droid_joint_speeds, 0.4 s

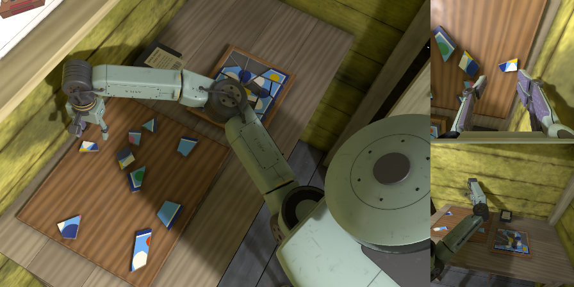R joints 18 106 -88 66 -76 99 -70, 819 178 99, -1 0 -100, 87 50 -1, 60. Torso joints 563. Base. Camera 172 477 1267, 29 -39 -87, -70 -71 9

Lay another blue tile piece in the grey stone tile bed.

[-0.08, -0.13, -0.09, 0.02, -0.08, -0.13, 0.06, 0.50, 0.000, 0.000, 0.000, 0.000]
